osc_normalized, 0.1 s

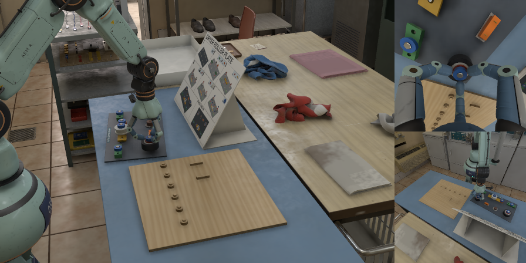R 434 217 907, 0 1 -100, 99 -13 0, 31, tips 0 -25 132, 20 11 132, -20 11 132. Base. Camera 260 -1212 1685, 20 86 -47, 97 -25 -4

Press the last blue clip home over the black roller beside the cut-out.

[0.000, 0.000, 0.000, 0.000, 0.000, 0.000, 0.52, 0.000, 0.000, 0.000, 0.000, 0.000, 0.000, 0.000, 0.000, 0.000, 0.000, 0.000, 0.000]
